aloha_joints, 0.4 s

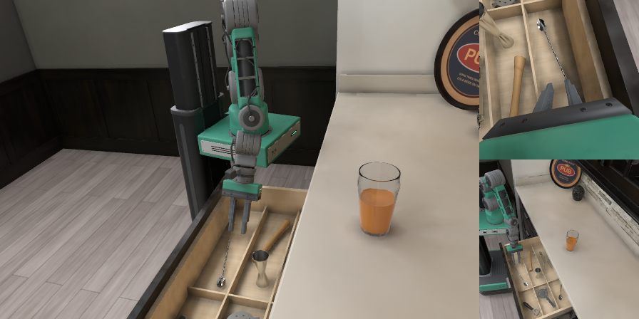R joints 57 -3 45 121 12 -5 -162, 203 -348 759, 3 -44 -90, -97 -23 8, 28. Torso joints 497. Camera 762 -1119 1491, -50 73 -46, 85 52 -9
[0.986, -0.052, 0.779, 2.110, 0.218, -0.093, -2.835, 0.26, 0.497]

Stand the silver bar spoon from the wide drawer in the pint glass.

[1.097, 0.085, 0.714, 1.936, 0.169, 0.143, -2.951, 0.26, 0.497]
